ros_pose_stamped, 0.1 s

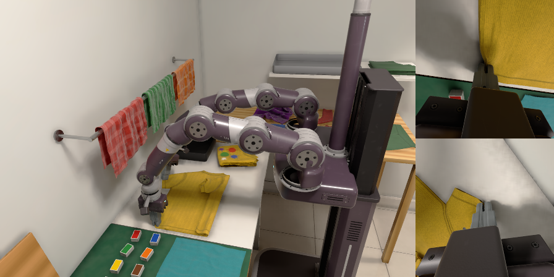R 642 -8 778, 17 30 -94, 86 -51 0, 2. L 560 262 774, 0 0 -100, -100 1 0, 3. Base. Camera 114 988 1565, 26 -84 -48, -96 -27 -5
right_pose: {position: {x: 0.6420, y: -0.0075, z: 0.7782}, orientation: {x: -0.856, y: -0.487, z: -0.150, w: 0.088}}
right_gripper: {position: 0.0020}
left_pose: {position: {x: 0.5599, y: 0.2624, z: 0.7744}, orientation: {x: 0.705, y: -0.710, z: 0.000, w: 0.002}}
left_gripper: {position: 0.0035}
base: {forward: 0.0000, left: 0.0000, turn_left: 0.000}

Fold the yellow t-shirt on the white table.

right_pose: {position: {x: 0.6367, y: -0.0074, z: 0.7854}, orientation: {x: -0.851, y: -0.497, z: -0.147, w: 0.088}}
right_gripper: {position: 0.0012}
left_pose: {position: {x: 0.5596, y: 0.2620, z: 0.7745}, orientation: {x: 0.705, y: -0.710, z: 0.000, w: 0.003}}
left_gripper: {position: 0.0034}
base: {forward: -0.0002, left: 0.0000, turn_left: 0.000}
